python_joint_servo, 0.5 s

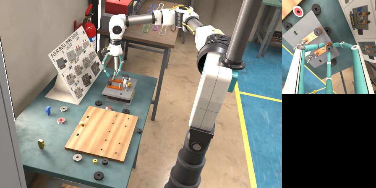R joints 92 65 -102 89 -89 79 -99, 522 -371 99, 0 0 -100, 54 -84 0, 31, tips 0 -22 200, 19 11 199, -19 11 199. Torso joints 426. Camera 86 879 918, 17 -80 -57, -95 -29 12
arm.servo_j([1.602, 1.136, -1.788, 1.551, -1.560, 1.371, -1.726])
arm.gripper.move(0.031)
arm.move_thumb(0.000, -0.022, 0.200)
arm.move_index(0.019, 0.011, 0.199)
arm.move_middle(-0.019, 0.011, 0.199)
torso.move(0.426)

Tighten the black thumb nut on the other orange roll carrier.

arm.servo_j([1.591, 1.134, -1.778, 1.549, -1.563, 1.374, -2.887])
arm.move_index(0.018, 0.010, 0.199)
arm.move_middle(-0.019, 0.010, 0.199)
torso.move(0.428)
